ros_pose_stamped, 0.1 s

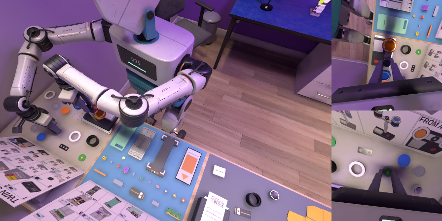R 551 -270 19, 0 0 -100, 30 -95 0, 32. L 379 -129 164, 0 0 -100, 88 47 0, 26. Base. Camera 495 387 826, -41 -27 -87, -58 81 2
right_pose: {position: {x: 0.5505, y: -0.2699, z: 0.0186}, orientation: {x: 0.988, y: 0.153, z: -0.002, w: 0.000}}
right_gripper: {position: 0.0316}
left_pose: {position: {x: 0.3794, y: -0.1289, z: 0.1639}, orientation: {x: 0.513, y: 0.858, z: 0.001, w: 0.001}}
left_gripper: {position: 0.0257}
base: {forward: 0.0000, left: 0.0000, turn_left: 0.000}

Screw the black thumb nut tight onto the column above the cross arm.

right_pose: {position: {x: 0.5505, y: -0.2700, z: 0.0185}, orientation: {x: 0.988, y: 0.153, z: -0.002, w: 0.000}}
left_pose: {position: {x: 0.3800, y: -0.1296, z: 0.1629}, orientation: {x: 0.712, y: 0.703, z: 0.001, w: 0.001}}
left_gripper: {position: 0.0164}
